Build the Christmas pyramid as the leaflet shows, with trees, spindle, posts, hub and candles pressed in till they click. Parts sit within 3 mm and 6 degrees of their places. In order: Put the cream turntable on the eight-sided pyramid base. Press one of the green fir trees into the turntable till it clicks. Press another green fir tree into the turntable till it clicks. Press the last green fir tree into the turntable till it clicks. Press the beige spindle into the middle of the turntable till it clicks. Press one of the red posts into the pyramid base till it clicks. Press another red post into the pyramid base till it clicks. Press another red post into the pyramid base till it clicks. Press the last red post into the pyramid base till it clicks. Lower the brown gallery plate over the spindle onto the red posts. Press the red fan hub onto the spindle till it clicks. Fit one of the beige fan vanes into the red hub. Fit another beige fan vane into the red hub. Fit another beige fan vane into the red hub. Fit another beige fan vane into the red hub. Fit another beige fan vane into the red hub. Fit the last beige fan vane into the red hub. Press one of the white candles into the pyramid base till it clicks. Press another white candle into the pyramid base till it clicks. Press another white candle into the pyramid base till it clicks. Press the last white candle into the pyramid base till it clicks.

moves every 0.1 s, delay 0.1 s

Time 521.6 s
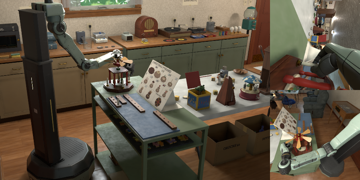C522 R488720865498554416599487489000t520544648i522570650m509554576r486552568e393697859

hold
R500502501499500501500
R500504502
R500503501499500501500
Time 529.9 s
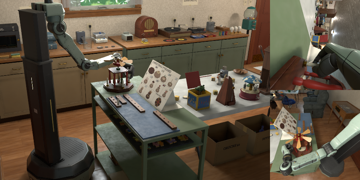C522 R488726865498552415598486489000t514547646i522571650m509554575r486552568e393697859

R500500500
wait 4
Rt504517494i503481493
Rt500502500i500498500
Rt500499500i500501500
hold
Rt501500499i500500499
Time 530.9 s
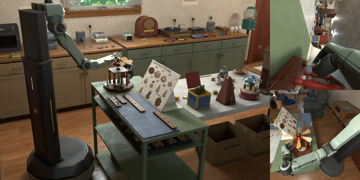C522 R488726865498552415598487489000t513545647i522572650m509554575r486552568e393697859

Ri500501500
Rt501497500i499504500
Rt504491501i499507500m500499506r500498505
Rt506489502i499505500m500499505r500499506
Rt505493502i500501500m500499509r500499506
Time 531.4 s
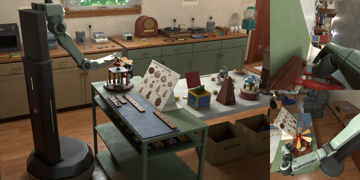C522 R488726865497552415598487489004t514541647i521576650m509553577r487551569e393697859

R500500503500500501500t502498501m500500505r500499506
R500499508i500499500r500498505
R499497517501499501500m499500503r500498505
R498494529
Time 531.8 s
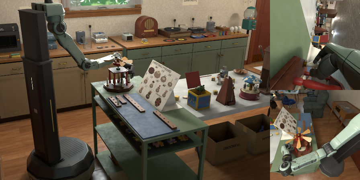C522 R488726866497552415599488489011t519534649i521578650m509552585r487549577e394696860

R491495535501498501500m500500503
R479497535502496502500m500500503
R466500529504494503500
R456503520506493503500
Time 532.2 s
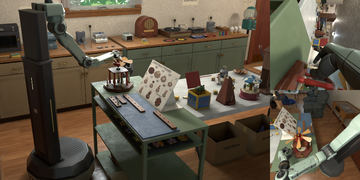C522 R483725880499554416599490493011t519535649i521578650m508552588r487548580e393693866

R451506510507492504500
R450506501506492505500
R450506494506493505500
R449506487507494506500
